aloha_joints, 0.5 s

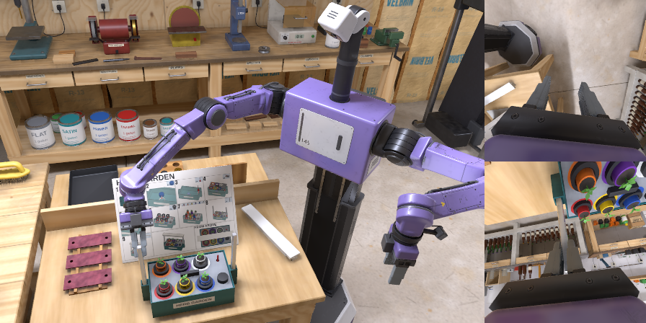R joints 102 13 2 42 65 -58 -79, 743 -246 200, 44 56 -70, -78 62 0, 13. L joints 143 81 45 114 -42 -115 10, 429 386 313, 0 0 -100, 85 53 0, 54. Torso joints 840. Base. Camera 1244 473 1152, -66 -47 -59, -61 79 4
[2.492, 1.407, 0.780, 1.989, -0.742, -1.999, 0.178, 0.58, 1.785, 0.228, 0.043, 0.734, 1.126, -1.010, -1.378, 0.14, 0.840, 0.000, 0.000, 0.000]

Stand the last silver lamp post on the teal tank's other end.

[2.480, 1.384, 0.780, 1.973, -0.740, -1.981, 0.168, 0.58, 1.693, 0.220, 0.053, 0.631, 1.122, -1.025, -1.353, 0.06, 0.840, 0.000, 0.000, 0.000]
